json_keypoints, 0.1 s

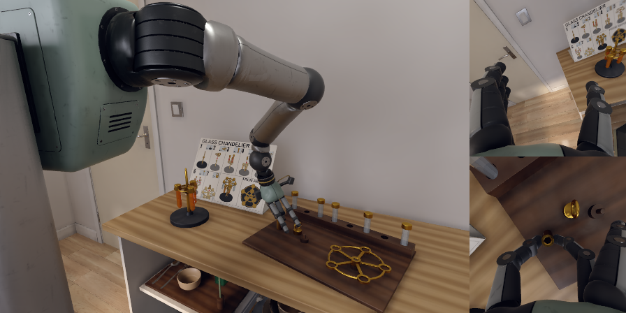R 568 -337 860, 15 -25 -96, -80 -60 3, 14, tips 0 -17 145, 23 98 134, 0 15 146, -23 98 133. L 424 411 1217, 89 -24 -38, -40 -81 -43, 126, tips 0 76 145, 23 -74 147, 0 -74 147, -23 -74 147. Base. Camera -352 -468 1345, 92 29 -26, 29 -96 -3
{"right": {"points": [549.9, -306.6, 974.8, 581.3, -327.0, 859.6, 554.2, -347.3, 860.7], "thumb": [0.0, -16.5, 145.0], "index": [23.0, 97.7, 133.6], "middle": [0.0, 15.1, 146.3], "ring": [-23.0, 97.9, 133.2]}, "left": {"points": [317.2, 439.5, 1262.8, 395.2, 352.1, 1185.3, 453.6, 470.1, 1248.7], "thumb": [0.0, 75.7, 144.9], "index": [23.0, -74.1, 146.5], "middle": [0.0, -74.1, 146.5], "ring": [-23.0, -74.1, 146.5]}, "base": [0.0, 0.0, 0.000]}

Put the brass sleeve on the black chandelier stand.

{"right": {"points": [550.5, -300.9, 997.9, 577.2, -324.5, 882.9, 561.2, -337.2, 883.6], "thumb": [0.0, -5.6, 140.1], "index": [23.0, 90.1, 139.1], "middle": [0.0, -1.8, 139.4], "ring": [-23.0, 92.1, 138.1]}, "left": {"points": [317.1, 439.3, 1263.1, 395.2, 352.0, 1185.5, 453.5, 469.9, 1249.1]}, "base": [0.1, -0.1, 0.000]}
